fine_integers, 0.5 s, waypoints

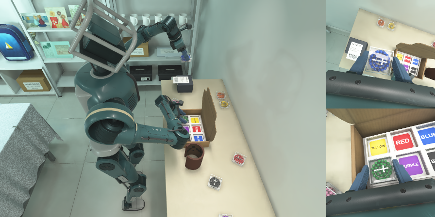R 426 73 34, 69 -8 -72, -10 -100 1, 57. L 448 253 372, 51 0 -86, -1 -100 -1, 57. Base. Camera 183 -682 960, 10 67 -73, 99 -14 0
42578,7305,3418,28689,-1318,11473,5669,44769,25324,37182,-30259,224,-8206,5681,0,0,0

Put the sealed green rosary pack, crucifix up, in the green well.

42572,7248,3239,28745,-1317,11352,7169,44851,25321,37050,-30261,222,-8196,4694,13,2,-1
